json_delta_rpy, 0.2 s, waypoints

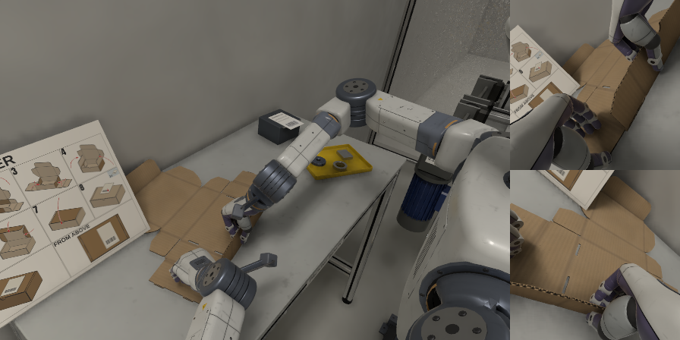R 505 -39 23, -15 2 -99, 98 -9 -15, 0, tips 12 36 123, 19 46 122, 4 51 122, -13 54 121, -29 56 110. L 500 118 21, 20 -10 -98, -89 39 -22, 34, tips 16 -21 125, 21 -69 125, 4 -69 125, -13 -70 122, -27 -72 109. Base. Camera 171 491 675, 41 -71 -57, -84 -54 7

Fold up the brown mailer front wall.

{"right": {"position": {"x": 7.3, "y": -3.5, "z": -1.9}, "rotation": {"roll": -0.1, "pitch": 0.0, "yaw": -1.0}, "thumb": {"thumb_x": 9.5, "thumb_y": 39.1, "thumb_z": -22.0}, "index": {"index_x": 0.2, "index_y": -14.9, "index_z": -8.9}, "middle": {"middle_x": 1.0, "middle_y": -4.0, "middle_z": -2.0}, "ring": {"ring_x": 1.5, "ring_y": -6.3, "ring_z": -2.0}, "little": {"little_x": -0.7, "little_y": -3.1, "little_z": -0.4}}, "left": {"position": {"x": 12.8, "y": 2.0, "z": -5.2}, "rotation": {"roll": 0.2, "pitch": -1.4, "yaw": -0.1}, "grip": 0.20, "thumb": {"thumb_x": -6.0, "thumb_y": -30.0, "thumb_z": -10.0}, "index": {"index_x": 0.0, "index_y": 0.7, "index_z": 0.5}, "little": {"little_x": -0.1, "little_y": 0.2, "little_z": 0.0}}, "base": {"forward": 0.0, "left": -0.1, "turn_left": 0.0}}
